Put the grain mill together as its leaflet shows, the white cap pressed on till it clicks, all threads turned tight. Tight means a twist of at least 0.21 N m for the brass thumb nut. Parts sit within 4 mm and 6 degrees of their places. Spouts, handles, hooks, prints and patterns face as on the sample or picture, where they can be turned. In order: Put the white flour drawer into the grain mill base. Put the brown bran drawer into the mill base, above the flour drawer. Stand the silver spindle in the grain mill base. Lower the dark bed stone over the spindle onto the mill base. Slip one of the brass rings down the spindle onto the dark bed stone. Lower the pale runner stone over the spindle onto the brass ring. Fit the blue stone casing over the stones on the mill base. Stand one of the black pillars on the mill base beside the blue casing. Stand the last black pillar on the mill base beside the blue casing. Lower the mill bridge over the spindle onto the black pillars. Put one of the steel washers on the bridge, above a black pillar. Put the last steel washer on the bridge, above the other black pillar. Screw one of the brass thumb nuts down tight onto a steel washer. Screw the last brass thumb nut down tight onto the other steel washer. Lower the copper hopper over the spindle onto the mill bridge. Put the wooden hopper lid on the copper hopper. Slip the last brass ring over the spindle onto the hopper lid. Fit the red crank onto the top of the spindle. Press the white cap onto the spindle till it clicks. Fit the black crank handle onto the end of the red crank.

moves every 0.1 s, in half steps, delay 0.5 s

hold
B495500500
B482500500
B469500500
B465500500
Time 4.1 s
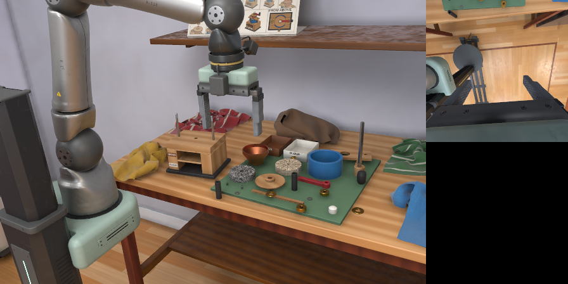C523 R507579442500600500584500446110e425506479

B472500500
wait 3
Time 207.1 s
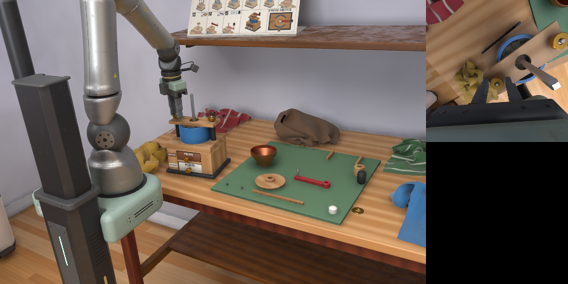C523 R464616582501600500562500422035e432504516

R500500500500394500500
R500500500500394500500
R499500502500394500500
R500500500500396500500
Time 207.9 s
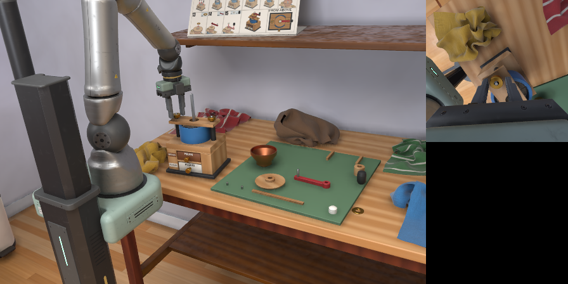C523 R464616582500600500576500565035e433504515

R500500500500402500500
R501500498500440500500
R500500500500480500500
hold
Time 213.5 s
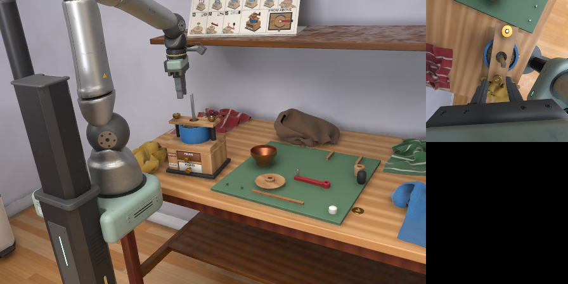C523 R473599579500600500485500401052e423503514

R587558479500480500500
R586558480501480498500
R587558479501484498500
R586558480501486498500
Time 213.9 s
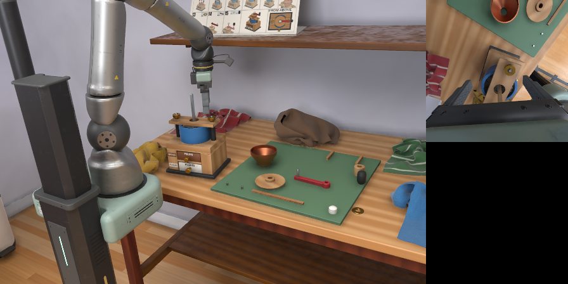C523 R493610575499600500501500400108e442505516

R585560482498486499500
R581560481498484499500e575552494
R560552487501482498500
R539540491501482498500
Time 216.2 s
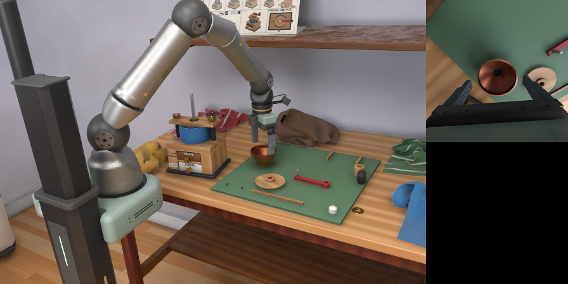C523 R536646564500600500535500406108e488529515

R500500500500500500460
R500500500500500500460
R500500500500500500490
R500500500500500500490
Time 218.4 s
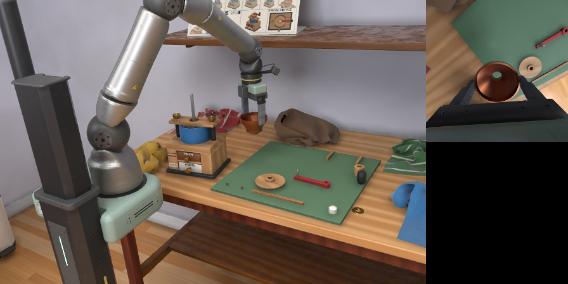C523 R528617566501600500543500410091e470515511

R426428514500494500500
R422436513499492502500
R416448514499492502500
R409468516500492500500
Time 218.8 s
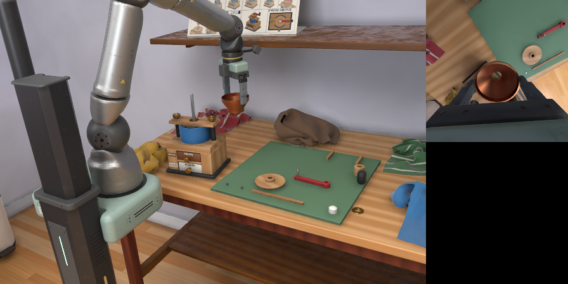C523 R513600568500600500548500412091e452507511

R409494516500492500500e410506511
R443536510500494500500e454504509
R482570503e509500502
R500586500e541496498
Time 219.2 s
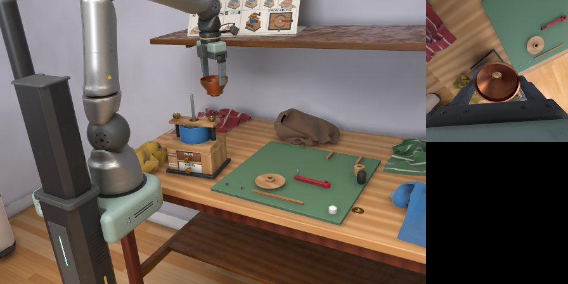C523 R497584572500600500552500415091e431503514

R500586500e551498498
R500574500
R500556500
R499528502
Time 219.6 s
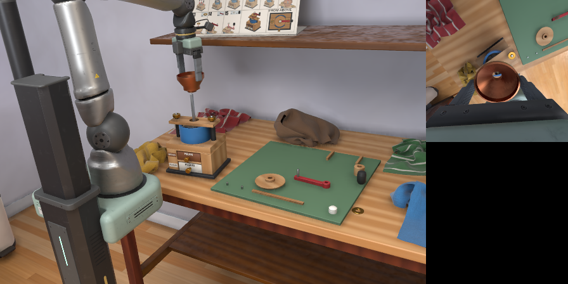C523 R479584575501600500557499418091e414504516

hold
hold
hold
hold
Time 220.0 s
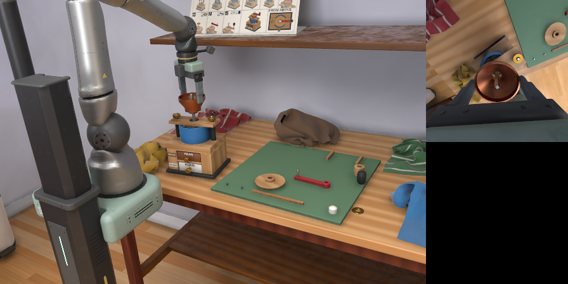C523 R479602575500600500557500418091e424503515

R501500498
hold
R501500498
hold
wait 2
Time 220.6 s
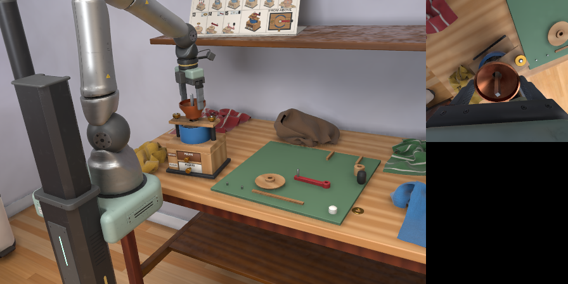C523 R479606575500600500557500418091e427503515

R500502500
R500506500
R500508500
R500508500
R500510500
R498510499
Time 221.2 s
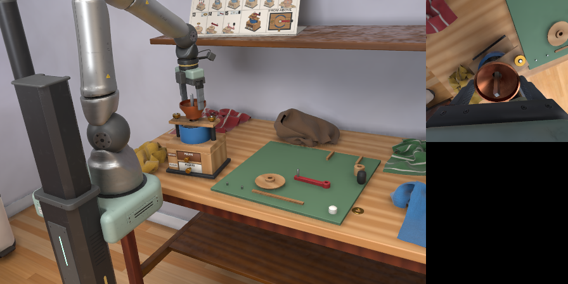C523 R479606574500600500557500418091e427503515

R497506500
R499502502
hold
hold
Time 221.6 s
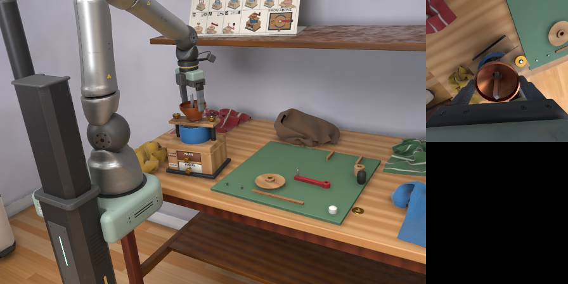C523 R479607575500600500557500418091e428503515

R500500500500500500510
R500500500500500500507
hold
hold
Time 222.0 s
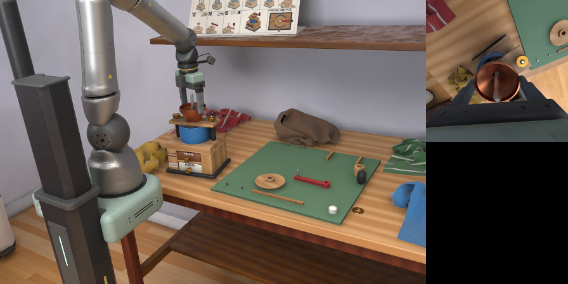C523 R479609574500600500557500418091e430504515

hold
hold
R500470500
R504440498
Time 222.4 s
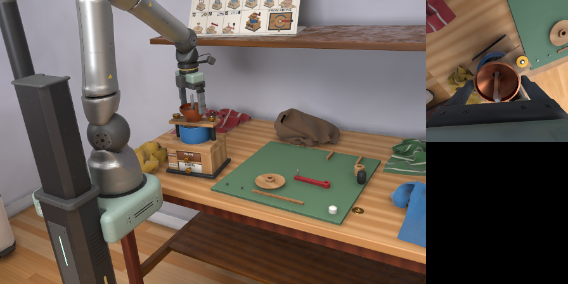C523 R479609575500600500557500418098e430504515

R517426486
R539426472
R557438459
R568460450499500502460
R574494445499500502460
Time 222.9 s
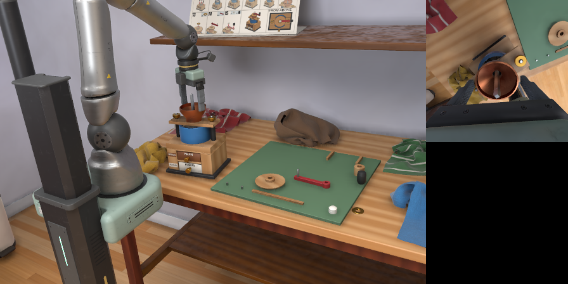C523 R479605575500600500557500418098e427503515

R574526445500498500460
R570550449500498500482
R564566454
R557574459
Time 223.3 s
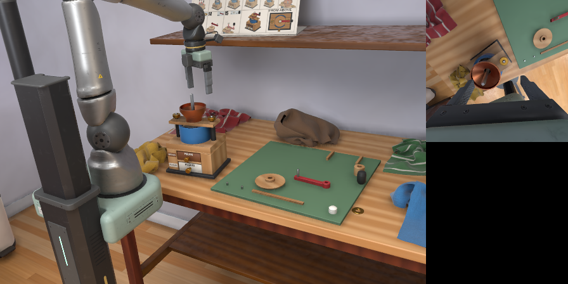C523 R488590568500600500557500418098e420503515

R553576461e577512476
R550576461e580518473
R550578461
R551578464
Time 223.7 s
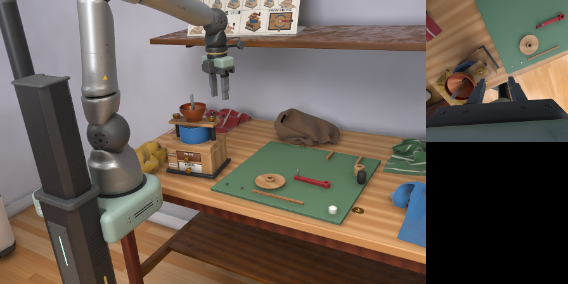C523 R504597556499600500558501418047e431503512

R551578464
R551580464
R551580464
R551580464
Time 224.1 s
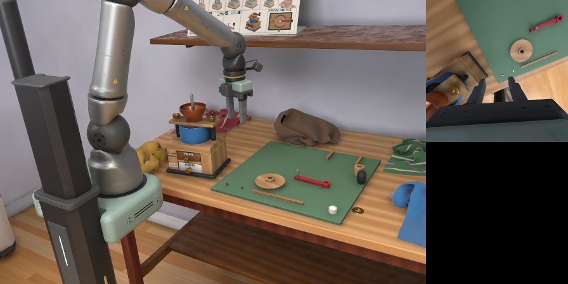C523 R516614547499600500558500418047e449506507

R546578466
R536568472500498500500
R527554480
R513530490
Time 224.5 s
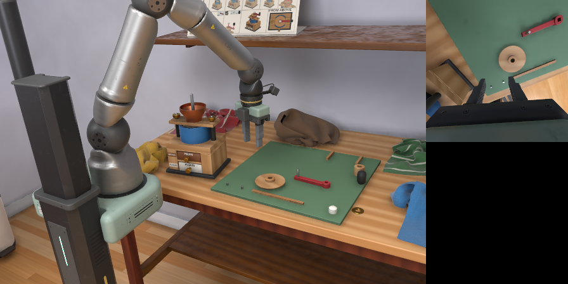C523 R527632539499600500558501418047e467513503

hold
hold
R500500500
hold
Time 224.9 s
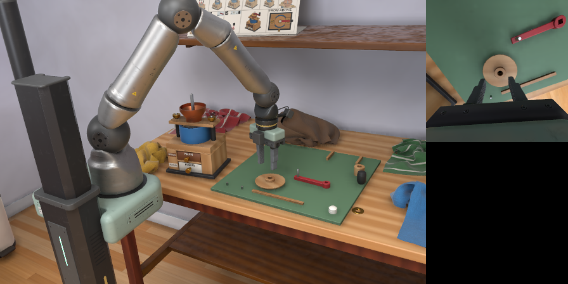C523 R536648532499600500559501419047e482523500

hold
hold
R497500500
Re501500493
R500500500
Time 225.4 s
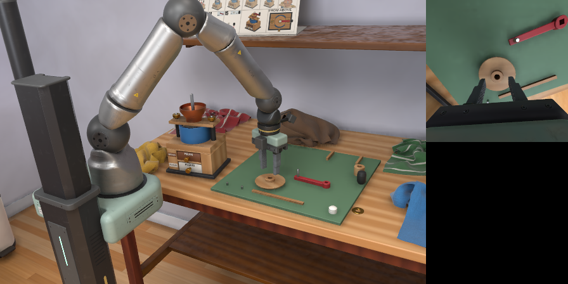C523 R537650531499600500559500419047e485525500

hold
hold
R500520500501500498500
R500538500500502497500
R500538500
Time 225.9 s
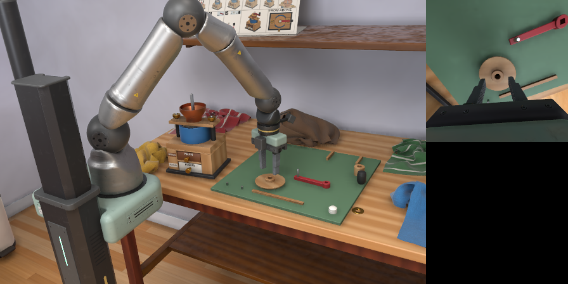C523 R537650531499600500559500419047e485525499

R500528500
hold
R500504500
R500500500
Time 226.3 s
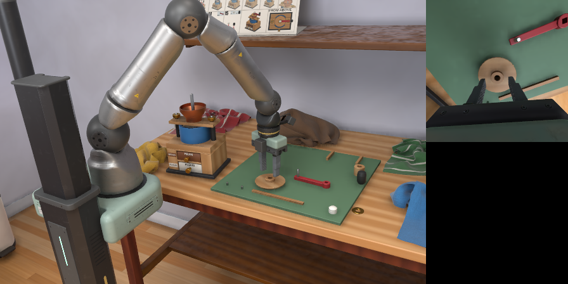C523 R537653531500600500558500419047e486526499

R500500500500500500460
R500500500500500500460
R500500500500500500464
hold
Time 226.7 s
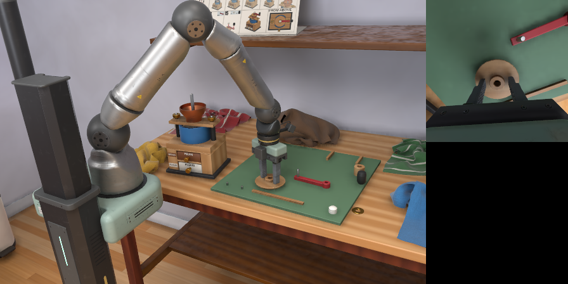C523 R537658531500600500558500418047e489529501

hold
hold
R492470506500496500500
R480440515500494500500
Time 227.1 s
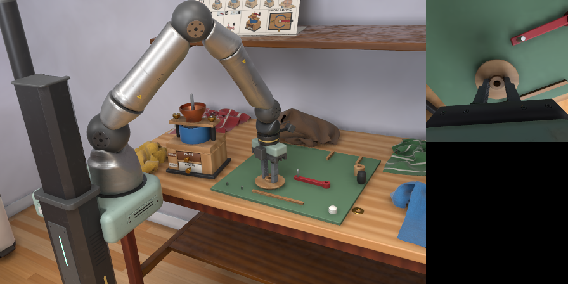C523 R537658531500600500558500418031e489529501

R464424525500494500500
R454420534500494500500
R447416539500494500500
R446416541
R446418541500494503500e424462507
R446418541500492503500e423466509
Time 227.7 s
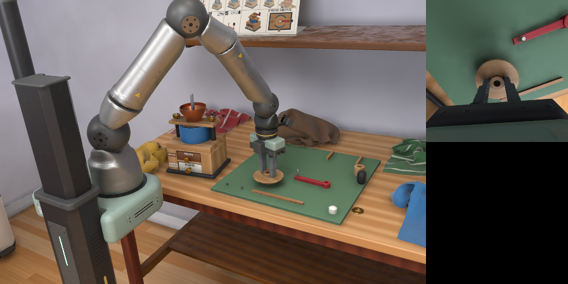C523 R535652533501600500560500420031e484525501

R447418539499494502500e419468516
R446418541500494500500e415470521
R446418541502494501500
R446418541502494501500
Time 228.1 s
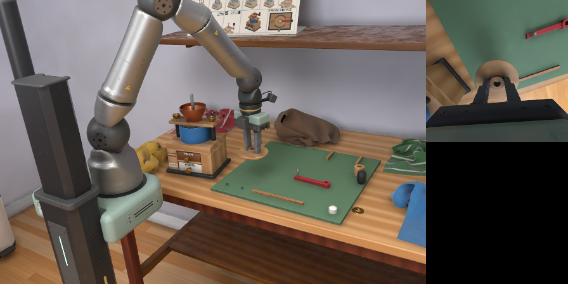C523 R524634541501600500563499422031e468514504

R444422542499494502500
R440424544499494502500
R438428547500494500500
R434434549500492500500
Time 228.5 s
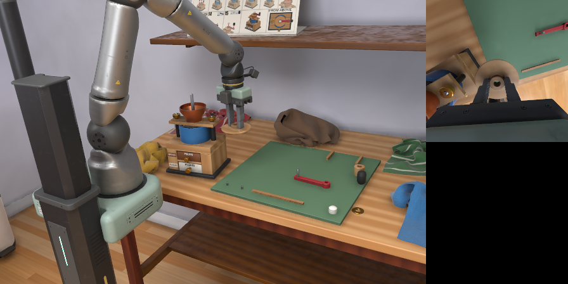C523 R512615550501600499567499426031e449507507

R428448552500492503500
R429466555502492501500
R443502544500492500500e472504508
R463530526500494500500
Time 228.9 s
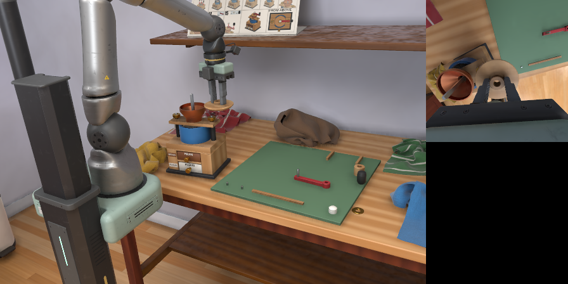C523 R499598559500600499570499429031e430503513

R485526511
hold
R500502500
R500500500
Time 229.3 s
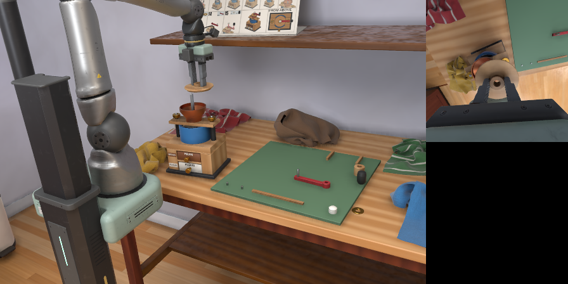C523 R484586571500600500574500433031e416504516

R500500500
R500504500
R501508498
R501508498
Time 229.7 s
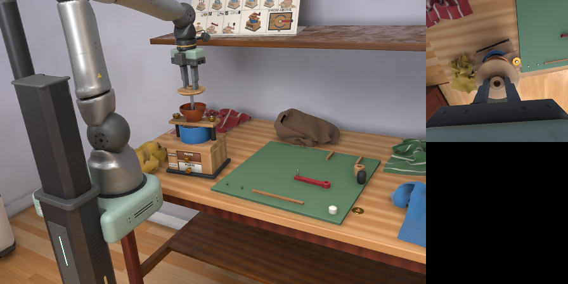C523 R479590575500600500576500435031e416504516

R500510500
hold
hold
hold
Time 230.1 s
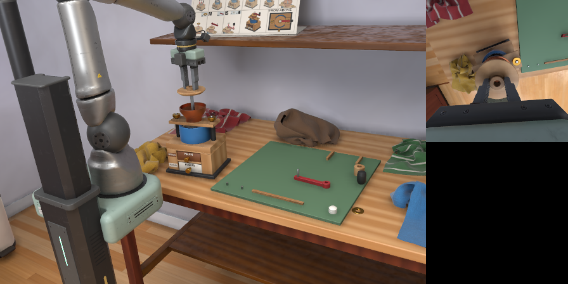C523 R479591575500600500576500435031e416504516

R500522500
R499542502
R499546502
R497540500
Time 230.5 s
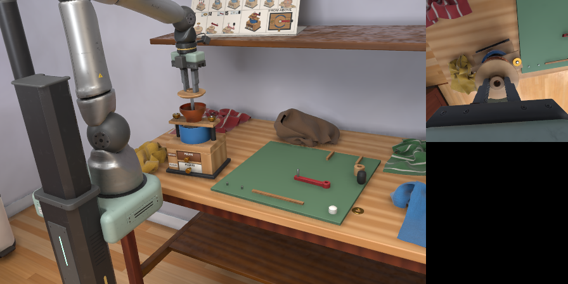C523 R479593574500600500576500435031e417504516

R500528500
R500516500
hold
R499500502
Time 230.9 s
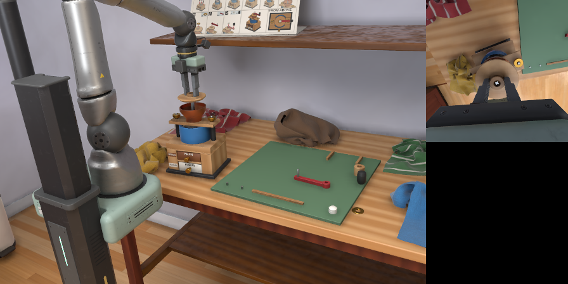C523 R479598575500600500576500435031e420504516

R499500502
hold
hold
R500500500500500500510
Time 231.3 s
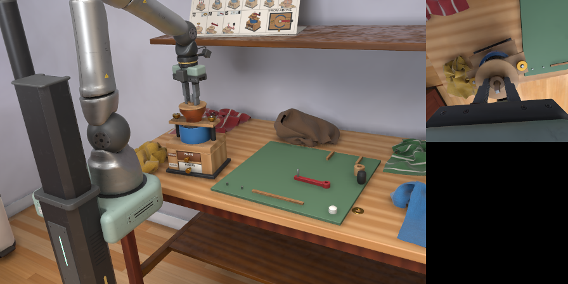C523 R479604575500600500576500435031e425503515

R500500500500500500507
hold
hold
hold
hold
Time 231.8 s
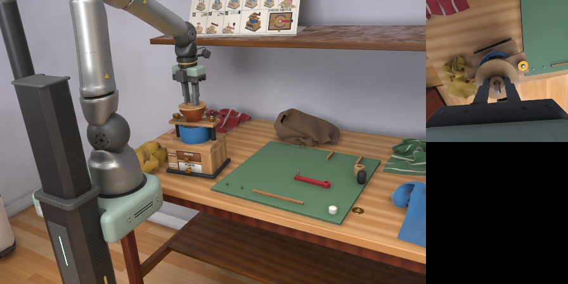C523 R479604575500600500576500435031e425503515

R500468500500504500500
R501438498500510500500
R510432490500520500500
R527446480499528502500
R550476461499530502500
R571504445500528500510
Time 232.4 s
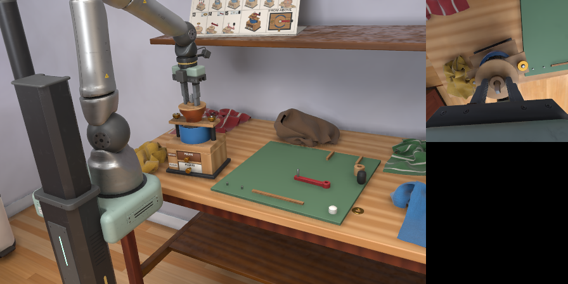C523 R479604575500600500576500435038e425503515

R583522437500524500500
R582528438500522500500
R579532438500522500500
R579534438501522498500
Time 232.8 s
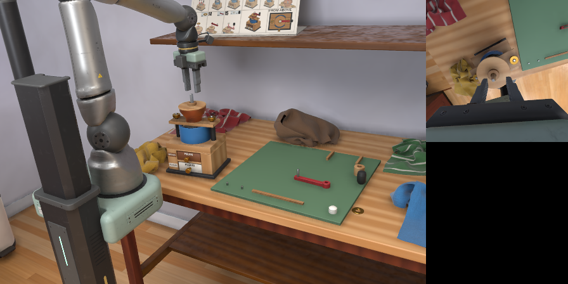C523 R481591573500600500566500425038e417504516

R581534440500524500500
R581534440498524499500e578512466
R579536438498524499500
R579534438501524498500
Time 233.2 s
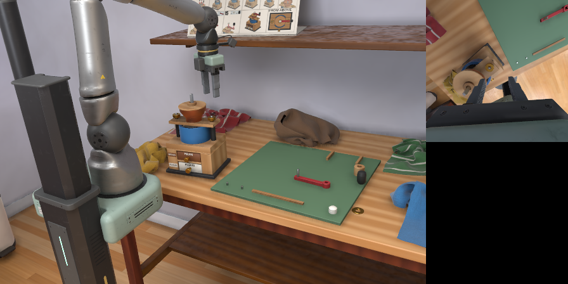C523 R498594560499600500550500414048e428503514

R580534441500524500500
R578534440498524499500
R578536440498524499500
R578536440501524498500
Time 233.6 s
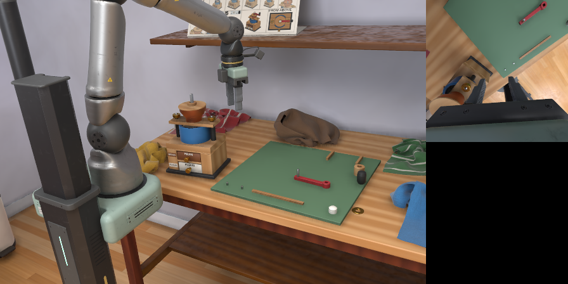C523 R516602546499600500534500406048e444505507

R578538440501524498500e565538468
R577540442498524499500
R576546443500524500500
R574548445500526500500
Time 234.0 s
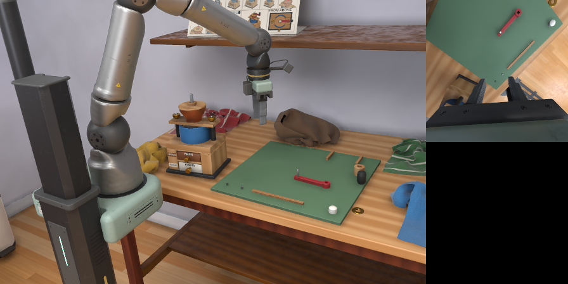C523 R533610532499600500516500401048e459510501

R573552443498526499500
R573554446498524499500
R572558448501524498500e560562477
R569560448501522498500e558566477
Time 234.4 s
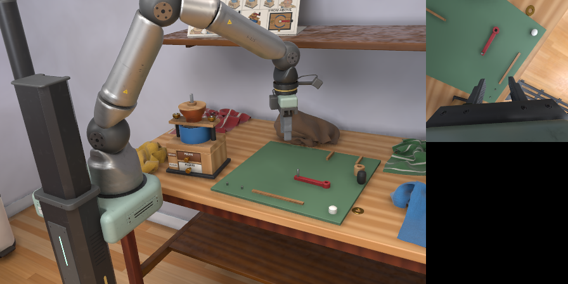C523 R550618519499600500498500400048e474518494

R567562447498520499500e555570483
R566564451498518499500
R566566451500518497500
R562566453501520498500
